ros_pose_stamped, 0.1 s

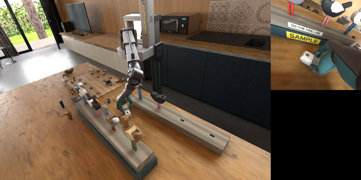R 683 555 952, 12 23 -96, 87 -49 -1, 26, tips 15 26 122, 24 67 123, 6 67 123, -8 29 70, -16 30 61. Base. Camera 1115 1103 1541, -58 -60 -54, -66 74 -11
pose: {position: {x: 0.6834, y: 0.5549, z: 0.9520}, orientation: {x: -0.855, y: -0.501, z: -0.113, w: 0.070}}
gripper: {position: 0.0256}
thumb: {thumb_x: 0.0148, thumb_y: 0.0263, thumb_z: 0.1221}
index: {index_x: 0.0235, index_y: 0.0667, index_z: 0.1233}
middle: {middle_x: 0.0058, middle_y: 0.0669, middle_z: 0.1228}
ring: {ring_x: -0.0080, ring_y: 0.0290, ring_z: 0.0705}
little: {little_x: -0.0164, little_y: 0.0303, little_z: 0.0611}
base: {forward: 0.0000, left: 0.0000, turn_left: 0.000}

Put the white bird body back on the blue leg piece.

pose: {position: {x: 0.6835, y: 0.5552, z: 0.9546}, orientation: {x: -0.855, y: -0.501, z: -0.113, w: 0.070}}
gripper: {position: 0.0110}
thumb: {thumb_x: 0.0159, thumb_y: 0.0392, thumb_z: 0.1188}
index: {index_x: 0.0227, index_y: 0.0600, index_z: 0.1222}
middle: {middle_x: 0.0056, middle_y: 0.0603, middle_z: 0.1207}
ring: {ring_x: -0.0081, ring_y: 0.0280, ring_z: 0.0665}
little: {little_x: -0.0157, little_y: 0.0309, little_z: 0.0584}
base: {forward: 0.0001, left: -0.0001, turn_left: 0.000}
